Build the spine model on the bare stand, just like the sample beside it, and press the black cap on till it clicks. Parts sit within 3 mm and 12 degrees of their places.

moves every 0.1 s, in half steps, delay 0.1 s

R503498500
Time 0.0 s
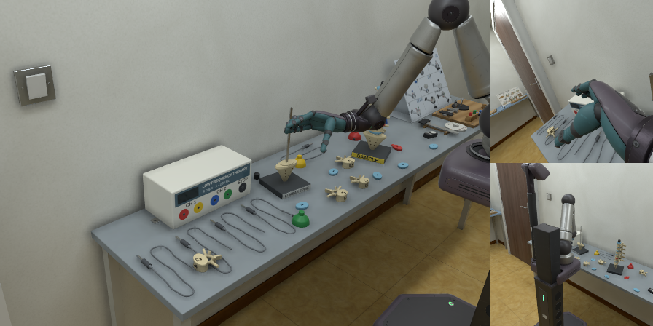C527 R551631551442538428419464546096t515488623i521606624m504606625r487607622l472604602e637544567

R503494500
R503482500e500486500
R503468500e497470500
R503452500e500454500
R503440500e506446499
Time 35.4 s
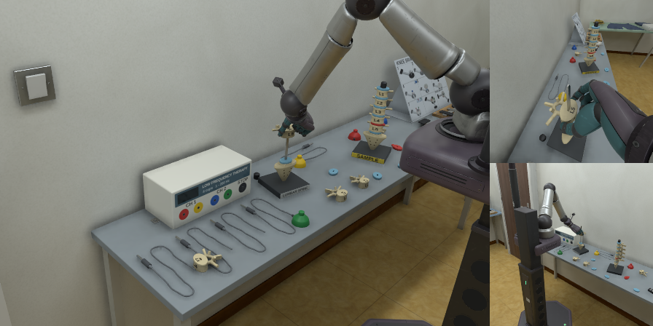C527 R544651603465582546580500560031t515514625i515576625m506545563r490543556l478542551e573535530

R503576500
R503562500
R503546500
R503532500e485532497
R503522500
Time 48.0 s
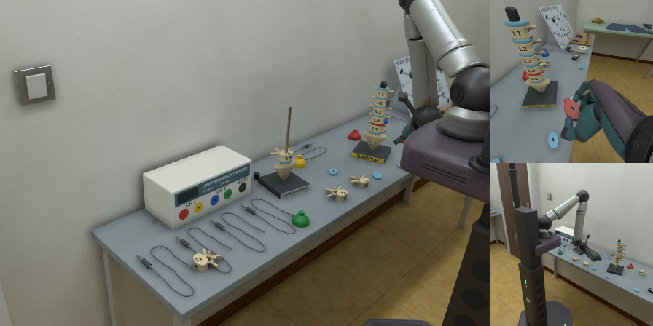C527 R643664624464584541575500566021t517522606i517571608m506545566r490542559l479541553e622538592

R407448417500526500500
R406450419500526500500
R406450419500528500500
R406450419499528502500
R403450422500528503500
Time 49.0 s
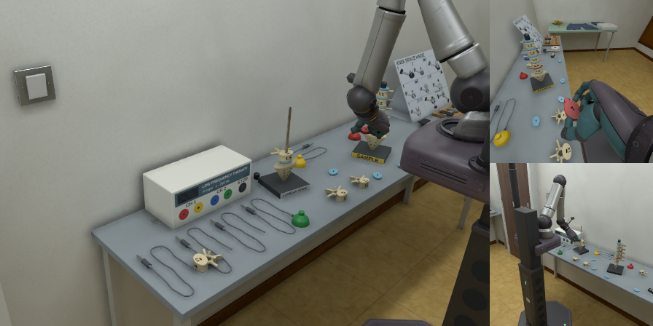C527 R600641589484583553596500529021t517522606i517571608m506545566r490542559l479541553e601514551

R379454462500530500500
R377456472500530500500
R375458485499528502500
R375460498499528502500
R375462508499528502500
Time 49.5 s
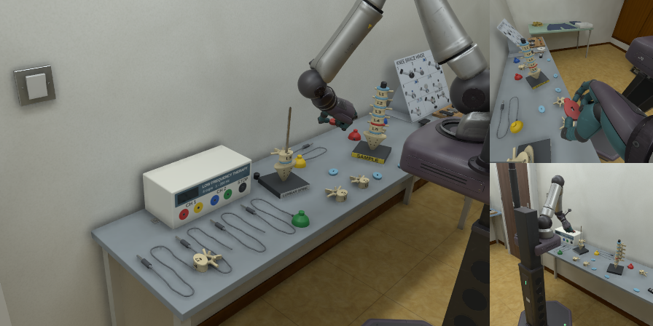C527 R573631581496583555600500507021t517522606i517571608m506545566r490542559l479541553e596517548

R377464517500526500500
R388470525500524500500
R406476533502520501500
R441486541502514501500
R469494542502508501500
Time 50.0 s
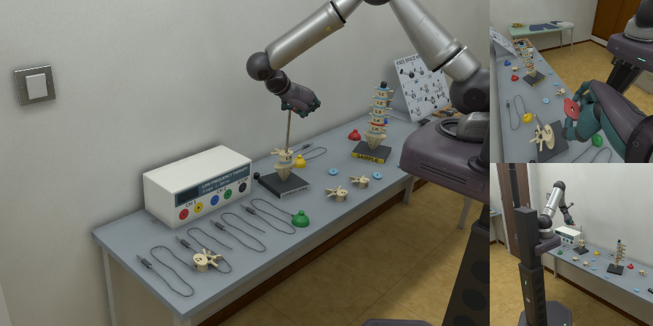C527 R546624584508584554599499486021t517522606i517571608m506545566r490542559l479541553e584529551

R492498529
R499498514t501501500
Ri500497499m500499501l500500501
Rr499500501
Rm500499502
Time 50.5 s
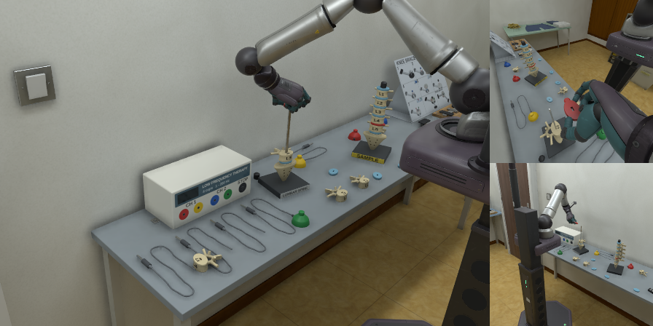C527 R542623590510583554599500483021t517521607i517571608m506544566r490542559l479541553e581533553

hold
hold
R506500502
hold
hold
R504498501
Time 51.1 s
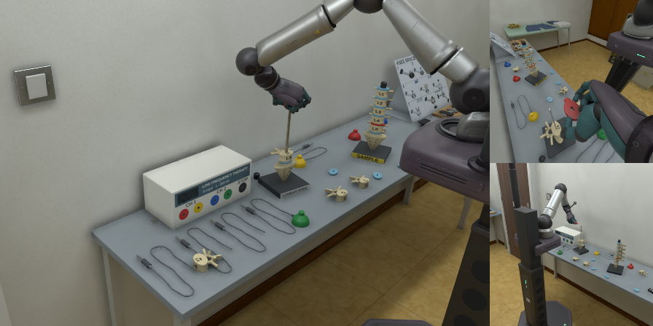C527 R542623590510583554599500483021t517521607i517571608m506543568r490542560l478541554e582533553

hold
hold
R504500515500504500500
R506502532500506500500
R508504550500510500500
R508508557500512500500
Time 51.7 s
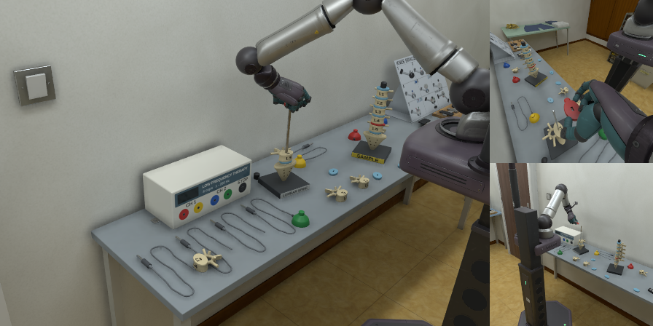C527 R543623594511583554598500480021t517521607i517571608m506543568r490542560l478541554e581534554

R507510552500510500500
R507512542500508500500
R506510526
R505510516502504501500
R502510507
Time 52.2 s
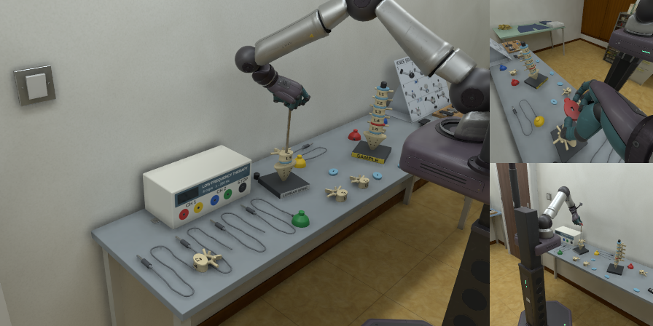C527 R544626603515583553597499474021t517521607i517571608m506543568r490542560l478541554e581539559

R503510502
R503510500
R503510500
R503510500t499501500l500499501
R503512500
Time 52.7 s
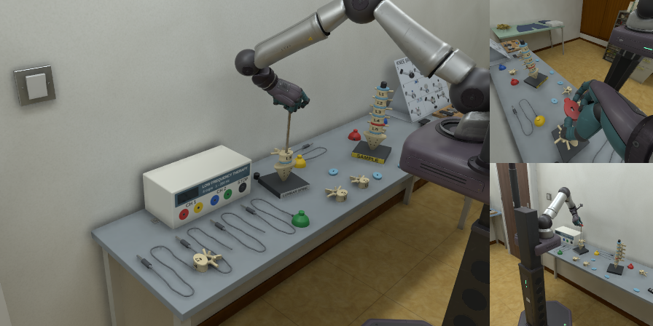C527 R544628604515583554596500473021t517521607i517571608m506543568r490542560l478541554e580541560

R503516500
R503520500
R503528500
R503540500
R503554500e483532503
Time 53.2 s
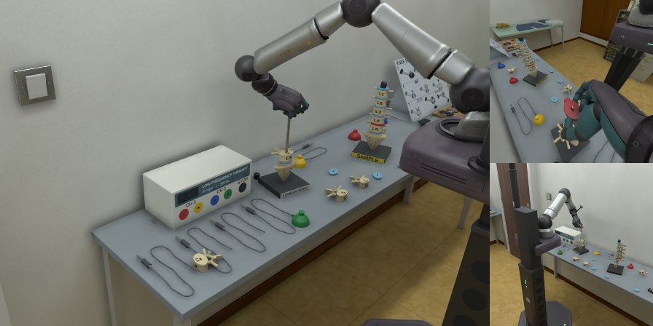C527 R544634604515583554596500473021t517521607i517571608m506543568r490542560l478540555e579543561

R503566500e480540503
R504578498e478550504
R503586500e478558506
R503590500e478564506
R503590500e478568506
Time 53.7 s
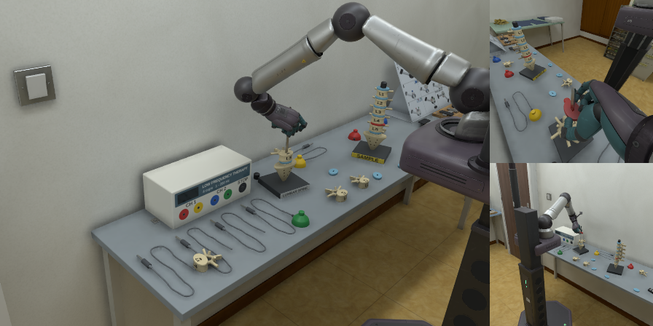C527 R544648604515583554596500473021t517521607i517571608m506543568r490542560l478540555e574553562

R503580500
R503564500499500502500
R503546500
R503534500
R503522500
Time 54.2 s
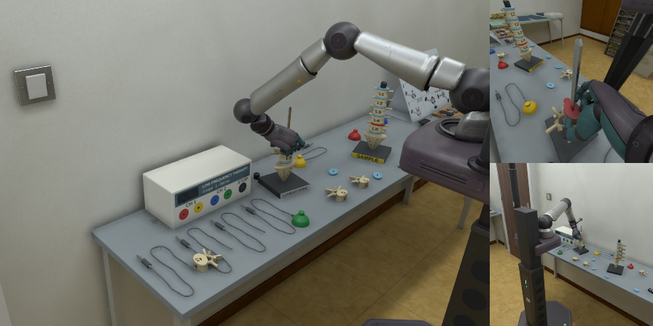C527 R544665604515583553596500473021t517521607i517571608m506543568r490542560l478540555e571565563

R503512500
R503504500
hold
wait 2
Ri500498500
Rt500501500i500499500
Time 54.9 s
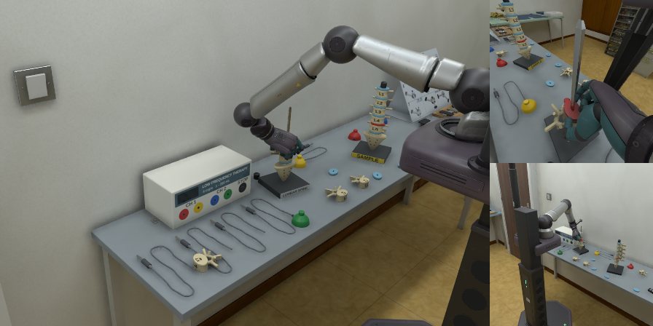C527 R544669604515583553596500473021t517521607i517571608m506543568r490542560l478540555e570568563

Rt500498500i500502500
Rt499495500i499504499
Rt497493501i499507500m500500502r500499502l500500501
Rt499495500m500500504r500500502l501499502
Rt500498500m500500505r500500503l501499503
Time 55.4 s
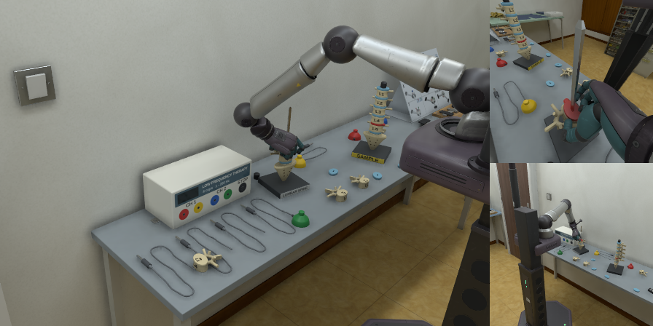C527 R544669604515583553596500473028t516517607i516575607m506543568r490541560l478540555e570568563

Rm500500504r500500502
R503494500t501501500r500500502
R502484497t500501500r500500502l500500502
R499474487m500500501
R496466472
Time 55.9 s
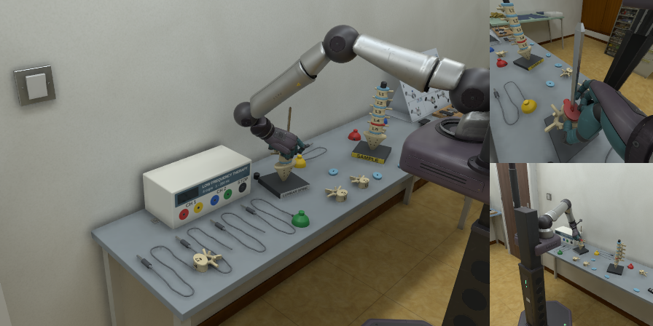C527 R544668604515583553596500473031t516515607i516579608m506543573r490541564l479539558e571567563

R490464453r500499501
R484464434
R483470425
R483476428
R489484447
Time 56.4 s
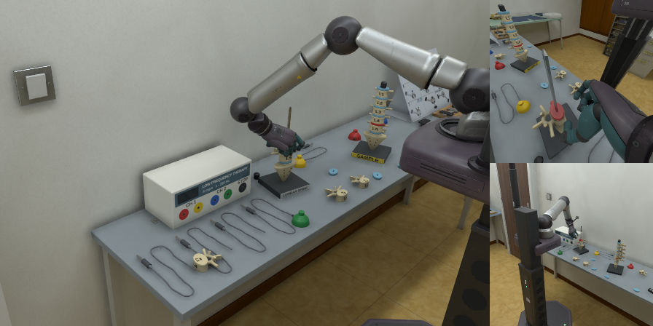C527 R541661595514583553596500473031t516515607i516579608m506543574r490540566l478539560e570561559

R494492471
hold
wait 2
Rt501500501i500501502
Rt502496508i499506510
Rt502487515i499516516
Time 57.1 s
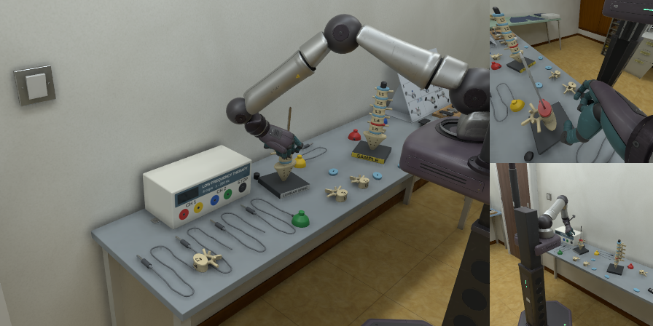C527 R539659586515583553596500473031t516515608i516579608m506543574r490540566l478539560e569559556

Rt498478514i500521513
Rt498478508i501516506
Rt499486502
Rt500494500i500505500
Rt500498499
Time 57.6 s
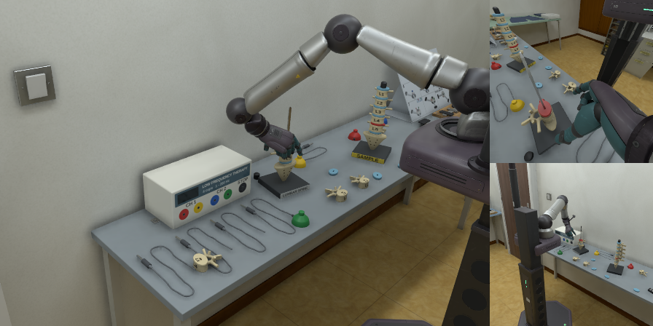C527 R539659586515583553596500473068t515490624i515603624m506543574r490540566l478539560e569559556

hold
hold
R503486500t500516501i500489501e499492492
R503470500t500518501i500488501
R503450500i500488501
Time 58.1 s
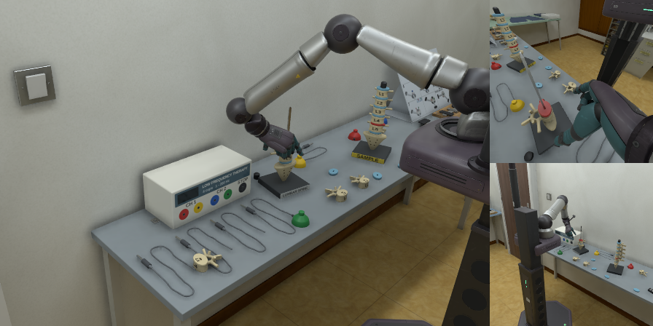C527 R539658586515583553596500473067t516491623i515603625m506543574r490540566l478539560e569559555

R503438500i500495500
R503442500t500502500
R503456500i500496500
R503474500
hold
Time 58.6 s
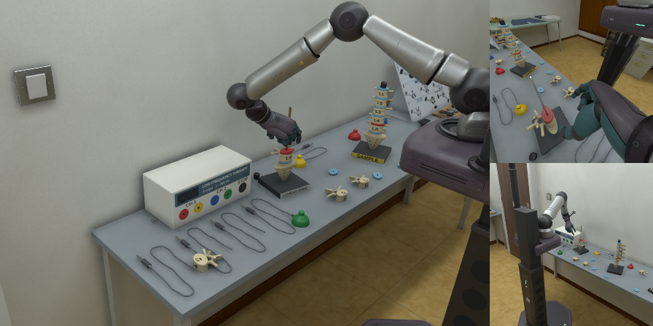C527 R539647586515583553596500473045t516507624i515590625m506543574r490540566l478539560e572551555

Rt499500500
hold
hold
B500501500
B500504500
B500509500
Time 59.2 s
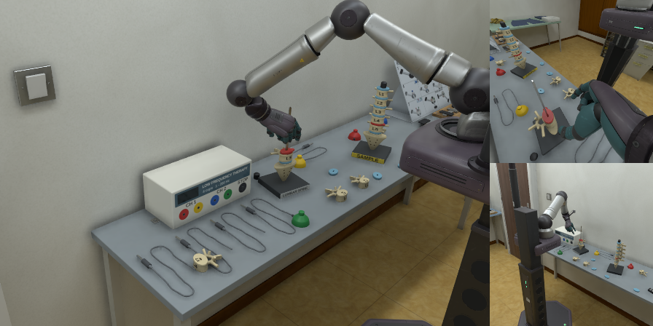C527 R539646586515583553596500473044t515507624i515588625m506543574r490540566l478539560e572550554

B500514500
B500519500
B500523500
B500527500
B500532500
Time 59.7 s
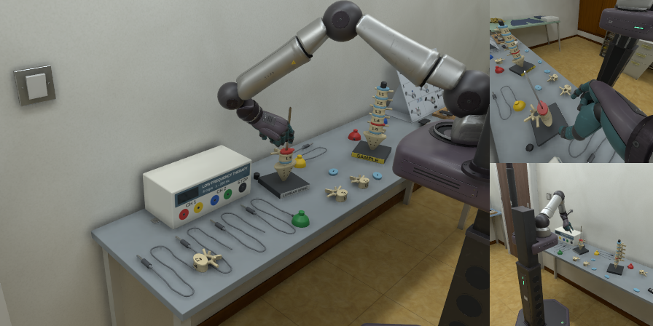C527 R533646580515583553596500473044t515507624i515588625m506543574r490540566l478539560e566550549

B500536500
B500540500
B500543500
B500547500
B500551500
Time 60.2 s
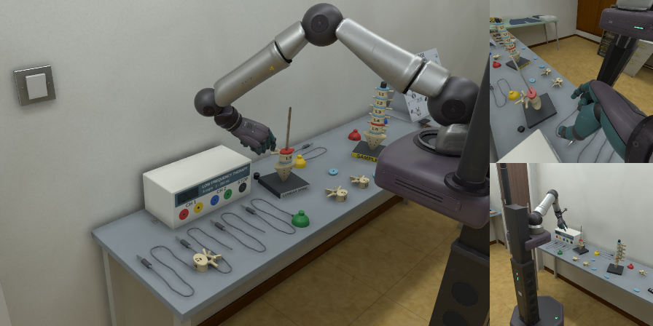C527 R516646564515583553596500473044t515507624i515588625m506543574r490540566l478539560e551550534

B500554500
B500557500
B500559500
B500562500
B500564501
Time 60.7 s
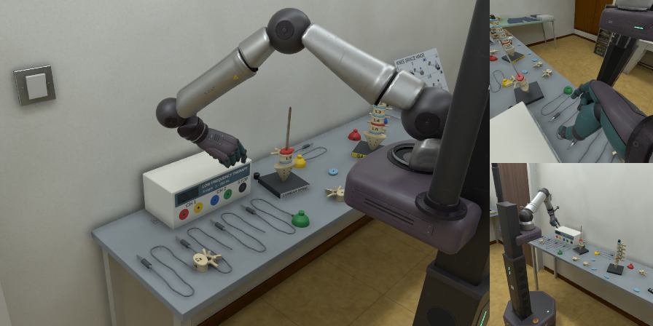C527 R494646542515583553596500473044t515507624i515588625m506543574r490540566l478539560e530550513

B500566501
B500567500
B500569500
B499570500
B499570500
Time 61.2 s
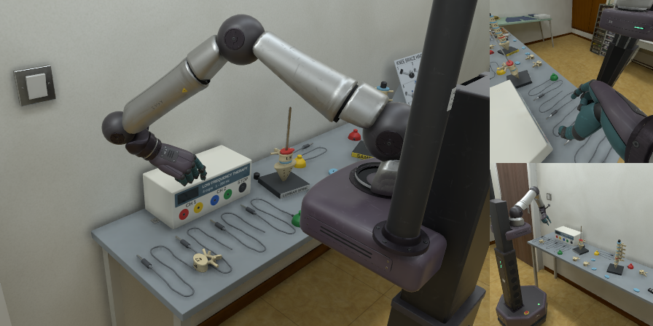C527 R468646516515583553596500473044t515507624i515588625m506543574r490540566l478539560e504550487

B500570500
B500570500
B500570500
B500570500
B500569500
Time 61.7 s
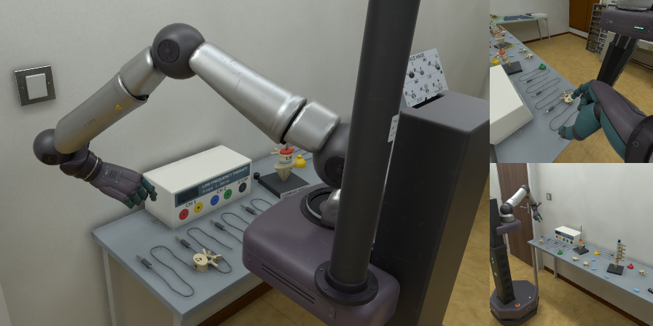C527 R441646488515583553596500473044t515507624i515588625m506543574r490540566l478539560e477550460

B500567500
B500565500
B500563500
B500562500
B500559500
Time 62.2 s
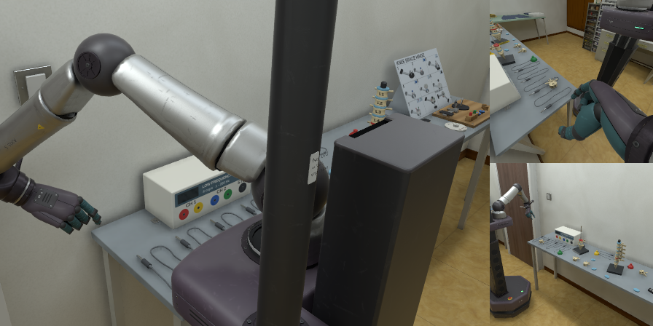C527 R415646463515583553596500473044t515507624i515588625m506543574r490540566l478539560e451550434

B500556500
B500553500
B500551500
B500547501
B500543501
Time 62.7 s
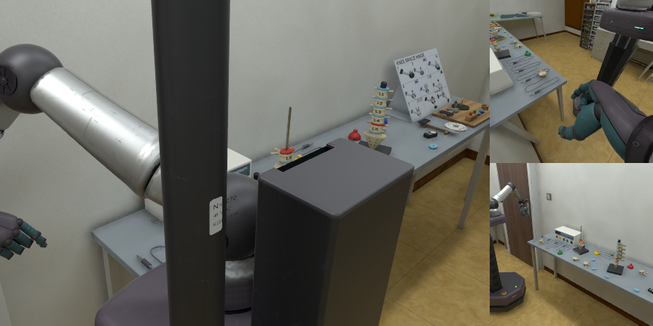C527 R394646442515583553596500473044t515507624i515588625m506543574r490540566l478539560e429550413

B500539500
B500535499
B499531500
B499527500
B500522500
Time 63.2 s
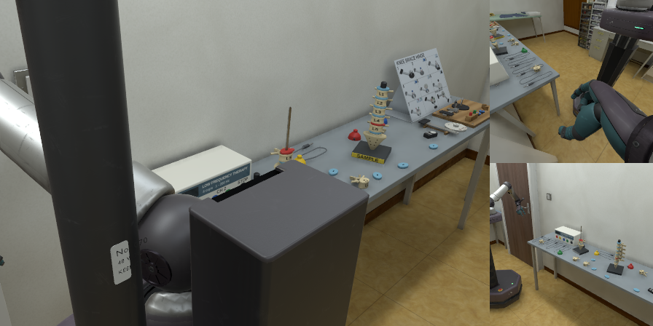C527 R380646428515583553596500473044t515507624i515588625m506543574r490540566l478539560e414550398

B501518500
B500513500
B500508500
B500504500
R504498501
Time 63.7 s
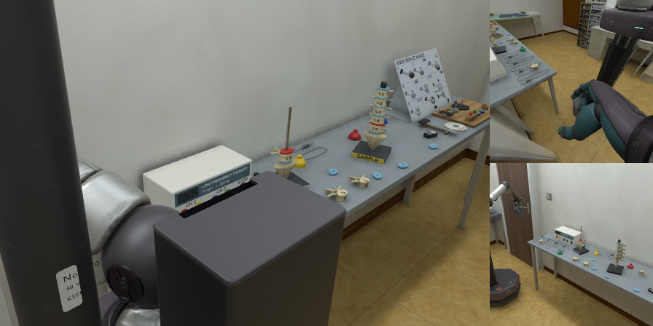C527 R375646422515583553596500473044t515507624i515588625m506543574r490540566l478539560e408550391

hold
hold
hold
R516504509
R533512519500502500500
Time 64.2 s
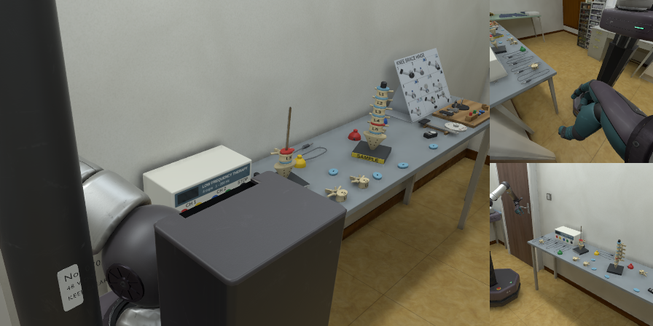C527 R375646423515583553596500473044t515507624i515588625m506543574r490540566l478539560e408550391

R554522535
R570530546500504500500
R584536554
R594540561500504500500
R598542562500504500500
